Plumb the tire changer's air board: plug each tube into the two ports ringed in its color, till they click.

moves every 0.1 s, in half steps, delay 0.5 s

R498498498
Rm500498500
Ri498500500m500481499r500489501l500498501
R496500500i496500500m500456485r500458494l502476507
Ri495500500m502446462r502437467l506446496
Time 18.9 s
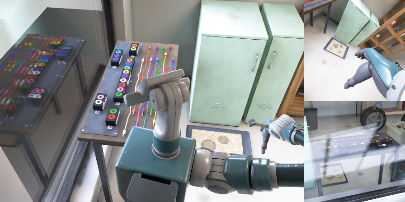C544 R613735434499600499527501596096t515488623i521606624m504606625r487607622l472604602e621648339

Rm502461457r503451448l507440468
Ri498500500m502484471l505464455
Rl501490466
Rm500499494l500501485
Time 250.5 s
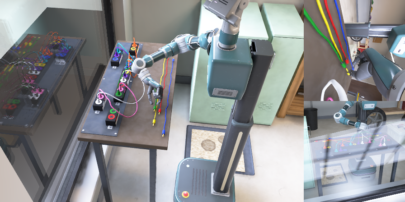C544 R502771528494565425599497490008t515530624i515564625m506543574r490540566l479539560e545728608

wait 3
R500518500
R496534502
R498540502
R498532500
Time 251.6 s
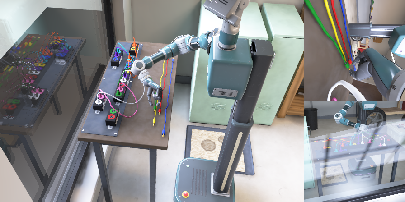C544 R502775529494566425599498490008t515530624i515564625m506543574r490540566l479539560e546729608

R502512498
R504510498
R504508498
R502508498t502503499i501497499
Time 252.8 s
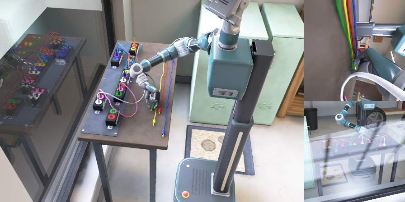C544 R499781529494565424599497489001t515537622i515562625m506544572r490540563l479539558e544732605

R502508498m500500497l500500498
Ri504477490m500500497l500501498
Ri501476490r499501498
Rm500501498l500501499
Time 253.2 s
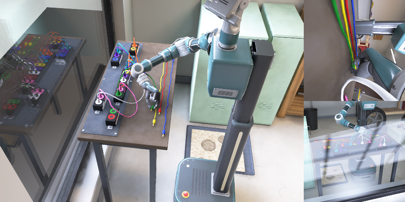C544 R499781529488565425598497481000t515538622i515562625m506544568r490540560l479540555e545732606

hold
Rr500502499l500501499
hold
hold
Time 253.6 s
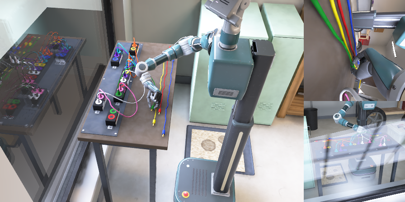C544 R499780528480564426596497471000t513538622i520560625m506544564r490541557l479540552e551732608

R500504500502500500500e499494506
R502490498500500500500
R502462498502502500500
R504432496506508499500t505516494i499481492
R505410493518524494500t505509497i497489496
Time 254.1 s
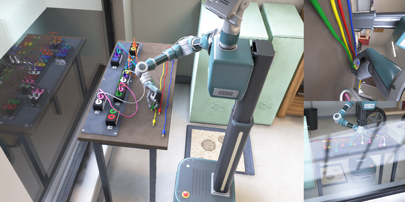C544 R499780529480564426596496471000t513538622i519560625m506545563r490543556l478542551e551732608

R505402491529538489500t505507498i497492497
R503402492533544485500e499440532
R499410490532546481500
R495418490530546477500t502509497
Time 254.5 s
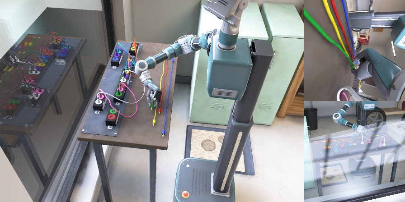C544 R499775529480565426595496470000t512538622i521559625m506545563r490543556l478542551e551730610

R489422489530546475500
R478428484528546473500t500509497
R466438481525546471500
R450460479523546468500
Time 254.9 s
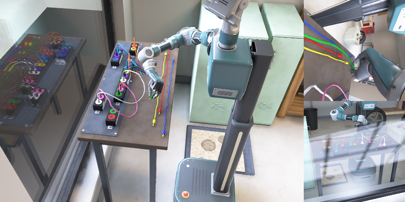C544 R499757529469579447585497447002t514536623i516559625m506545563r490543556l478542551e552721616

R437480476519546466500
R431494475517546464500
R431498477515546464500e437482456
R431498477513544465500t501512496i502489496
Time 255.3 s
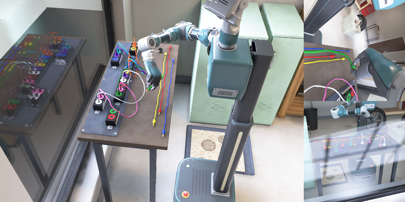C544 R495742527472593475563498422002t514536623i516560625m506545563r490543556l478542551e544712616

R432498479509544465500t501514495i502486495
R430500479506544463500t501517494i502484494
R430500481502546464500t502514495i501487495
R428500479499546464500t503516494i502484494
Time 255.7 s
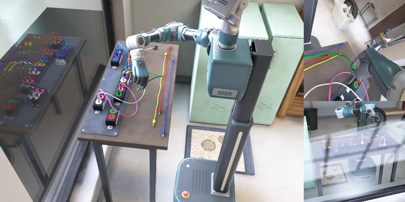C544 R483739524491599494534497406001t513536623i516559625m506545563r490543556l478542551e530709608

R426500481497544464500t505518493i503482492
R424502481494544462500t505521492i504480491
R424508481490544463500i503479491
R432532482487544465500t506522491
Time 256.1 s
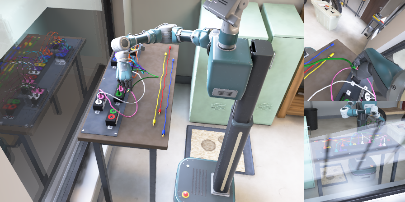C544 R469739520517599499503498400000t510537623i516559625m506545563r490543556l478542551e518706599

R445556487485542469500e486524457
R467578493488534475500
R486584499492524485500
R500576498495514492500
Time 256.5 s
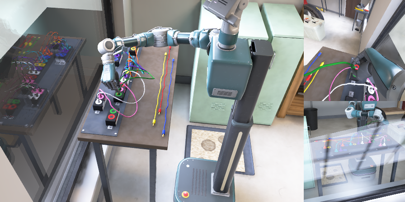C544 R455739516541590487472499404000t509538622i520558624m506545563r490543556l478542551e510705588

R502558498t508515495i502485495
R502536498t508508498i501492498
R502520498i501490497
R504510498i501489496
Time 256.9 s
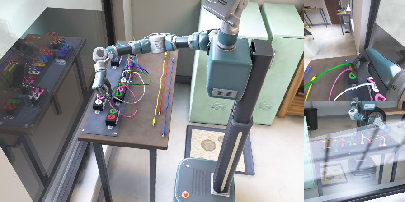C544 R445750513553578467447499415000t507538622i516558624m506545563r490543556l478542551e507710579

R504506498t505509498
hold
R502500498
R502500498
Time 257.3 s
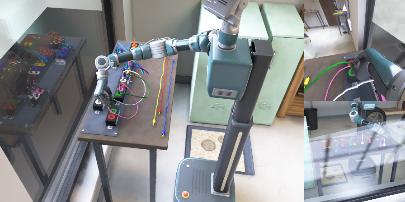C544 R445761513553577463444499417001t510537623i516560625m506545563r490543556l478542551e509716576

hold
hold
hold
hold
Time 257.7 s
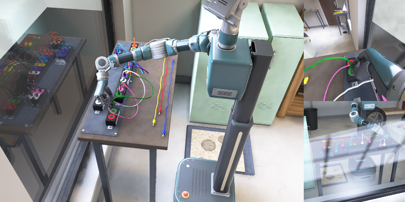C544 R445762513553577463444499417002t513535624i516559625m506545563r490543556l478542551e509717576

hold
hold
R504502498495500490500
R504506498492500481500
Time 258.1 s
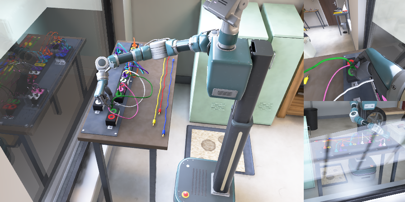C544 R445762513552577463444499417002t514535624i516559625m506545563r490543556l478542551e509717576

R504510498490500475500
R506508497490498477500
R506504497492498485500
R506500497
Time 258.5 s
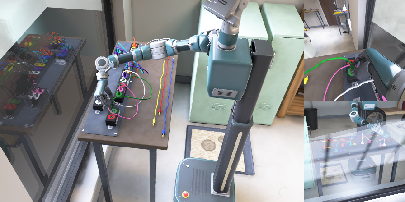C544 R445762513553577463444499417002t514535624i516559625m506545563r490543556l478542551e509717576

R504500500500500498500t503514496i502487496
Rt503516495i503484495
Rt503519493i503482493
Rt504522492i504479491
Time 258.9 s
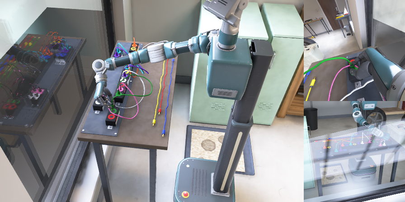C544 R445763513564565458444502417002t514535624i516559625m506545563r490543556l478542551e506717568

Rt504524491i504477490
Rt505525490i501476489
hold
hold
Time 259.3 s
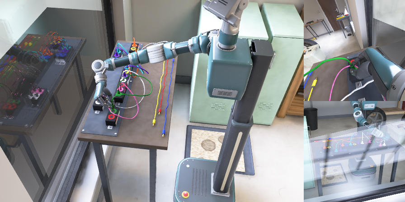C544 R445763513565564458444502417001t513535624i516558625m506545563r490543556l478542551e505716565

hold
hold
hold
hold
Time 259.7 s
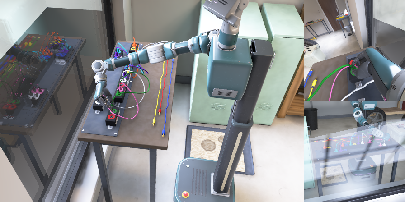C544 R445763513565564458444502417000t508537623i516558625m506545563r490543556l478542551e505716565

hold
hold
hold
hold
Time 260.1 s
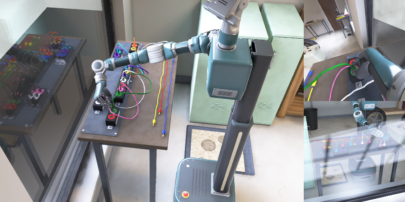C544 R445763513565564458444502417000t508537623i516558625m506545563r490543556l478542551e505716565

hold
hold
hold
R506500497
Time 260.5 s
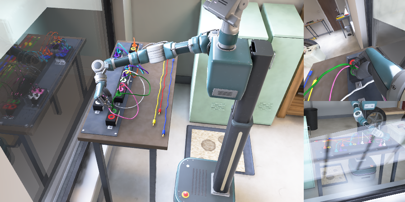C544 R445763513565564458444502417000t508537623i516558625m506545563r490543556l478542551e505716565

hold
R506502497
R506504497500500498500
R506506497
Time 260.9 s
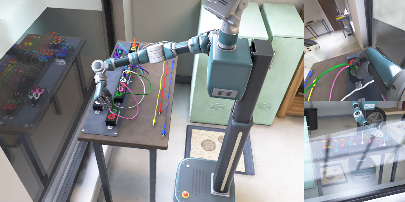C544 R445763513565564458444502417000t508537623i516558625m506545563r490543556l478542551e505716565

R506508495
R506508495500500498500
R506508495
R506508497
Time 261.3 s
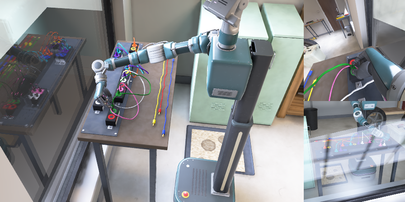C544 R446763513565564458444502417000t508537623i516558625m506545563r490543556l478542551e505716566

R506508497
R502500498500500500500
R504500500500500498500
hold
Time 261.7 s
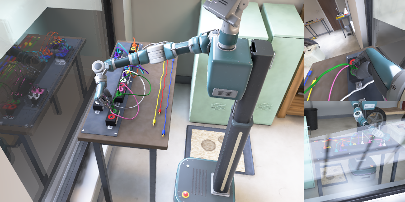C544 R446764513565564458444503417000t508537623i516558625m506545563r490543555l478542551e505717565

hold
hold
hold
R508498499498500496500
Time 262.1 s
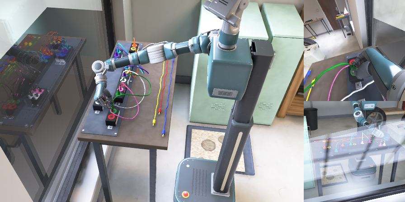C544 R445764512564565459444502417000t509537624i516558625m506545563r490543555l478542551e505717565

R508494499499500494500
R508494497511500487500
R510496495520500480500
R509496493517500484500t508522492i504478491
R508498497t507515496i502485495
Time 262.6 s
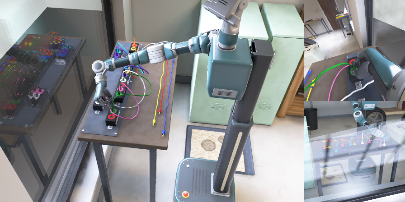C544 R446764513564565459444503417000t509537624i516558625m506545563r490544555l478542551e505717565

Rt507512497i502488496
hold
Ri502487496
hold
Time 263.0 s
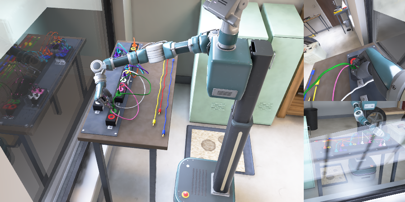C544 R446763513570562464445515418000t509537624i516558625m506545563r490544555l478542551e504715564

R504498496500500498500
hold
hold
hold
